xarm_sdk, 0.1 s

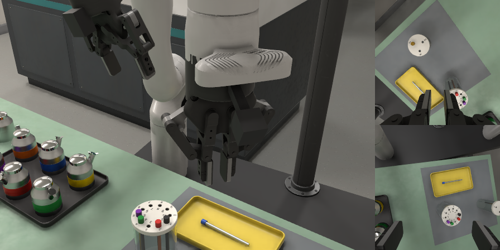R 337 -225 1170, -17 29 -94, 27 93 24, 85. L 452 -14 1133, 0 0 -100, 71 -71 0, 17. Camera 828 158 1431, -75 -42 -51, -49 87 0
right.set_servo_cartesian([336.7, -224.8, 1169.6, 166.0, -13.7, 167.4])
right.set_gripper_position(849)
left.set_servo_cartesian([452.1, -13.5, 1132.6, -179.9, 0.1, 45.1])
left.set_gripper_position(171)

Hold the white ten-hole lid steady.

right.set_servo_cartesian([344.4, -224.6, 1159.3, 164.0, -16.2, 165.3])
left.set_servo_cartesian([451.9, -19.5, 1129.6, -179.9, 0.1, 52.1])
